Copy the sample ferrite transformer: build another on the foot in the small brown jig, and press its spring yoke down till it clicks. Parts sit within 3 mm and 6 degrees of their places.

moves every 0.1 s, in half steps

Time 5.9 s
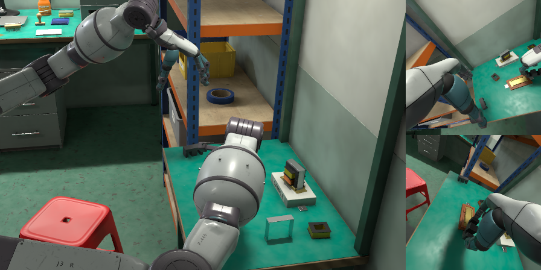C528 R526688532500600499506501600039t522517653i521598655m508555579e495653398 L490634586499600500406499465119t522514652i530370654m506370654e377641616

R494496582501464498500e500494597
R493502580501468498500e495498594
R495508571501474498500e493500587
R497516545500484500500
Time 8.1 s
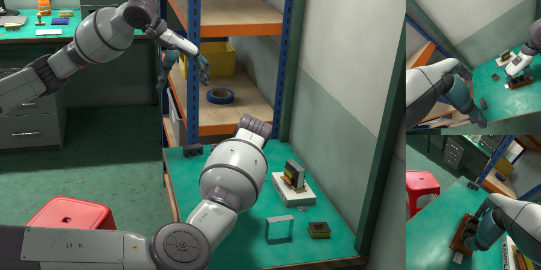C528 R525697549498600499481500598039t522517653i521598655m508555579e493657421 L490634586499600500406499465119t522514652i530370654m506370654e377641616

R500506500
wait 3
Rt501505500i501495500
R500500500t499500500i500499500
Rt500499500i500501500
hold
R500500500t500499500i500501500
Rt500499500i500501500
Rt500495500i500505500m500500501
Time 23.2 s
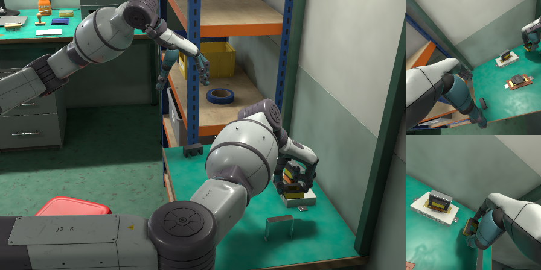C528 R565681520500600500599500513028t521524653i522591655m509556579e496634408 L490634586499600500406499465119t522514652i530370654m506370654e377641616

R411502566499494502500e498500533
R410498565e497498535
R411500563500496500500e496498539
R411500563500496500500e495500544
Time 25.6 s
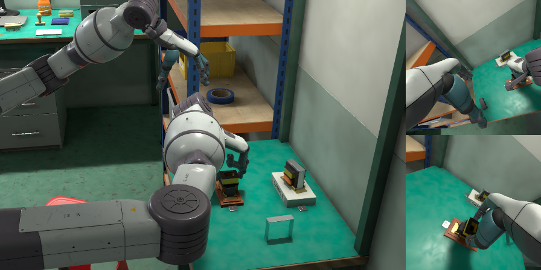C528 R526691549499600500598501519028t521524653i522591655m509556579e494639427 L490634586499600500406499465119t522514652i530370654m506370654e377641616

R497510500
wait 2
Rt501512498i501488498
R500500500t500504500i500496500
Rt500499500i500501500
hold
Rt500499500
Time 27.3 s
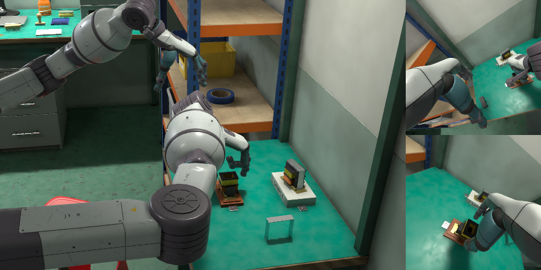C528 R525688549499600500598501519046t521512653i521604655m509554592e494639427 L487635589499600500406499465119t522514652i530370654m506370654e374641616

R477454548500496500500t500491500i500509500e491470543 L441524546
R462466579500494500500e482478571 L430532555
R454488596498492499500e475490588 L422534562
R451504603498490499500e468498593 L419538562
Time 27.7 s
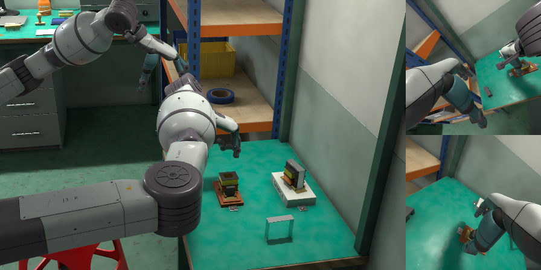C528 R517682565499600500597501524057t521505653i521611655m509555593e490634440 L472642600500600500406500465119t522514652i530370654m506370654e355643620

R453510604498488499500e463500594 L420536561500502500500
R451510603500488500500e459502589 L422536559
R451512603501488498500e455504591 L420536561
R451512603501488498500e449504592 L422536562
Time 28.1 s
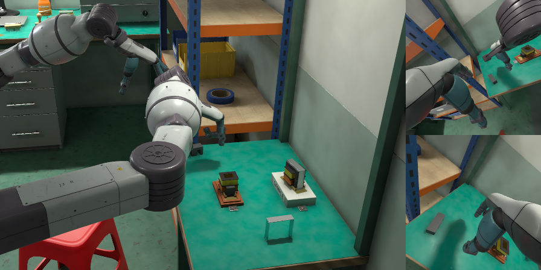C528 R507685587499600499595501532057t521505653i521611655m509555593e481635461 L455650613500600500406500466119t522514652i530370654m506370654e330641621

R453512604501488498500e443504587 L423534560
R457516595501490498500e441506583 L428532557
R463526580501492498500e446512570 L436528550
R474534555 L449524539
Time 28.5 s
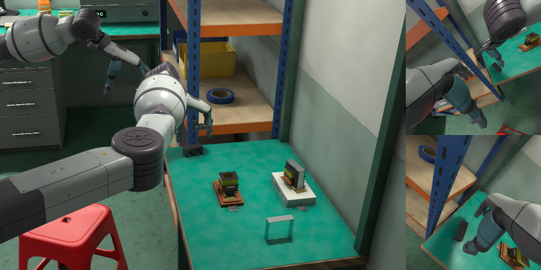C528 R498689606499600498592502538057t521505653i521611655m509555593e469636479 L441656624500600500406500466119t522514652i530370654m506370654e308632618

R490540527 L464516528500500500500
R500532507 L477512518
R504518498503498500500
hold
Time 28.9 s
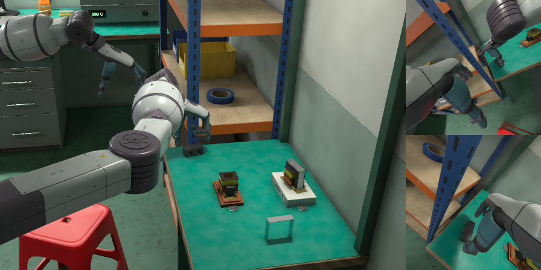C528 R498694608499600499592501539057t521505653i521611655m509555593e466639482 L437658627499600500406500466119t522514652i530370654m506370654e300628615

hold
hold
hold
hold
hold
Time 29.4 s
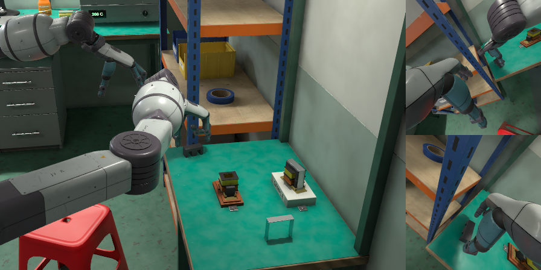C528 R498694608499600499592501539057t521505653i521611655m509555593e467639481 L437658627499600500406500466119t522514652i530370654m506370654e300628615

R499508502t500504500i500499500
R499518502501500498500t500507500i500495500
R499528502t500510500i500492500
R499530502t500511500i500490500
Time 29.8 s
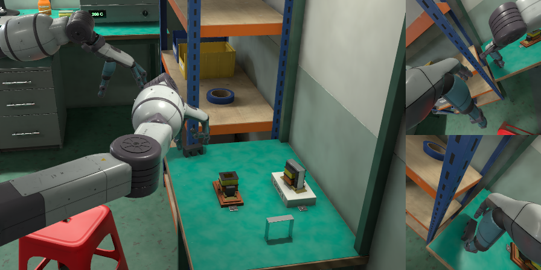C528 R497698608500600500592500539046t521513653i521604655m509555593e467641481 L437658627499600500406500466119t522514652i530370654m506370654e300628615

R500524500t500503500i500491500
R500516500t500502500i500497500
R500508500t500498500
Rt501508499i501492499m500500498
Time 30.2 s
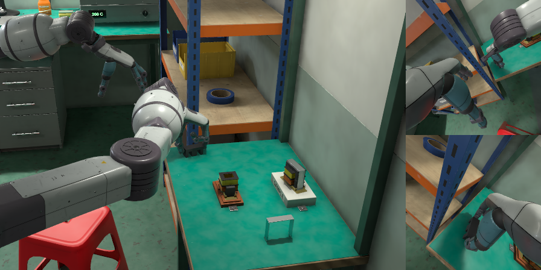C528 R497701608500600500592500539041t521516653i521600655m509555593e466644482 L437658627499600500406500466119t522514652i530370654m506370654e300628615

Rt501517498i502482498m500499496
Rt502523497i503477497
R500500500t501520497m500500496
Rt501521497m500500496
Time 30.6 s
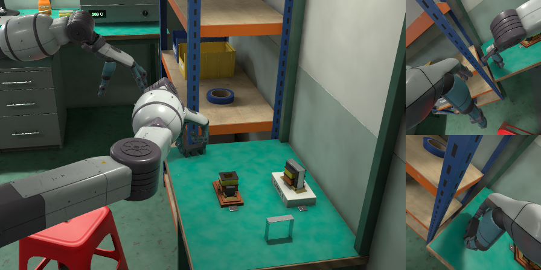C528 R497701608500600500592500539037t521518653i522597655m509554587e466644482 L437658627499600500406500466119t522514652i530370654m506370654e300628615

R500496500t501516498i502483498m500500496
R500480500t501514498i501486498m500500496e502482501
R501458496500498500500t501512499i501488499m500500496
R511442476500486500500t501511499i501489499m500500496
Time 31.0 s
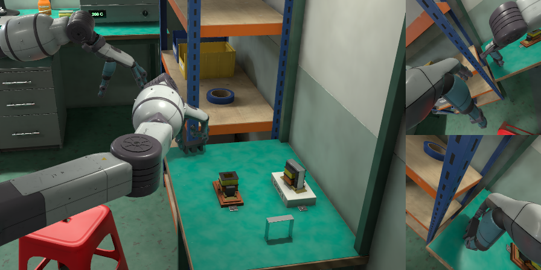C528 R497696608500600500591500541038t522518653i521598655m509554582e467641481 L437658628500600500406499466119t522514652i530370654m506370654e300628615

R521442451500474500500t500510499i501490499
R532454437500468500500t500509499m500501498
R532468434499464502500i501491499m500501498e559490414
R530478440499462502500m500501498e551494414
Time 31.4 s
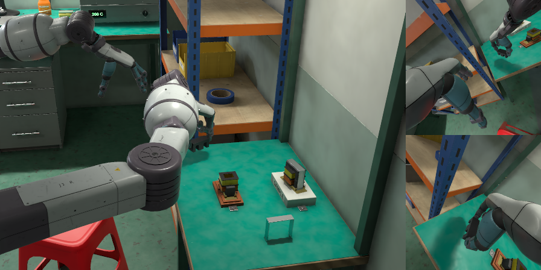C528 R503687595501600499579500561039t522517653i521598655m509555579e479638465 L437658627500600500406500466119t522514652i530370654m506370654e300628615

R526480445500462503500m500501499e544498420
R525484446500462503500t500510499i501490499e537504423
R525484446502462501500t500511499
R526486447502462501500i501489499 L500500500
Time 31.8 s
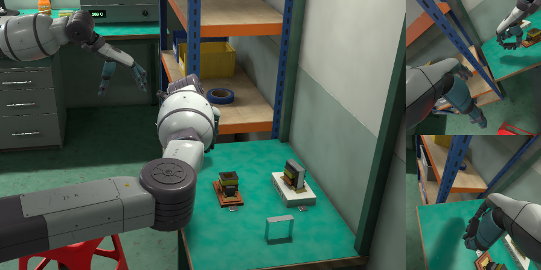C528 R508684584501600500559499581039t521517653i521598655m509556578e487638449 L437658627500600500406500466119t522514652i530370654m506370654e300628615

R525486449499462502500
R524486451499462502500
R524484451502462501500
R525486449502462501500e515506449
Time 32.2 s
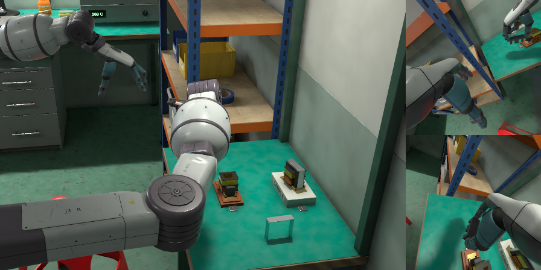C528 R513681574501600500535499594039t521517653i521598655m509556578e491641437 L437658628500600500406500466119t522514652i530370654m506370654e300628615

R525486449499462502500
R525484446499462502500t501510499i502490499
R526484445499462502500
R528486441499462502500
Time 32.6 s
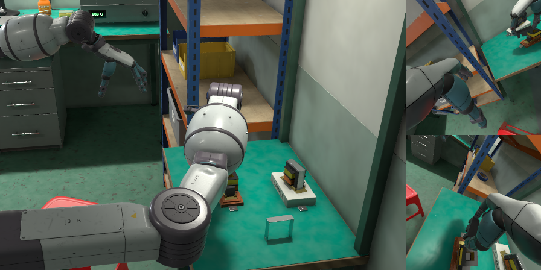C528 R518678562501600500507500600039t521517653i522598655m509556578e493642428 L437658628500600500406500466119t522514652i530370654m506370654e300628615

R531486438499464502500t501511499i501489499
R532492434499466502500t501512499i501488499e506504465
R529500437499470502500
R520510460499480502500
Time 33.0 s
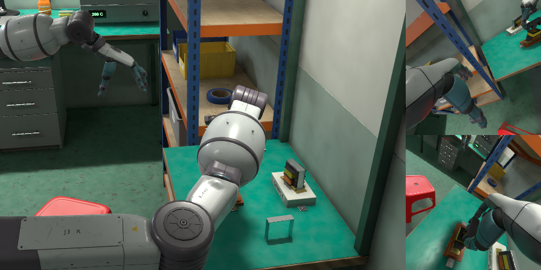C528 R524677549501600501484500599039t521517653i522598655m509556578e494644421 L437658627500600500406500466119t522514652i530370654m506370654e300628615

R509518484499490502500i501489499
R501520498
R500514500
Rt501511499
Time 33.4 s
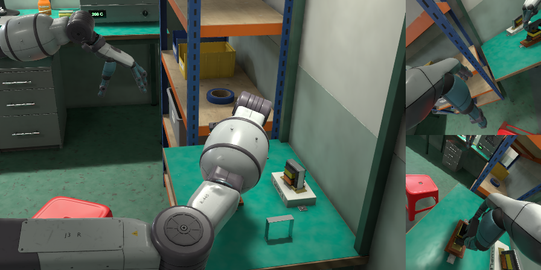C528 R525681549500600500482500598039t522517653i522598655m509556578e494647420 L437658628499600500406499466119t522514652i530370654m506370654e300628615

Ri501490499
hold
hold
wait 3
R499502502501498498500
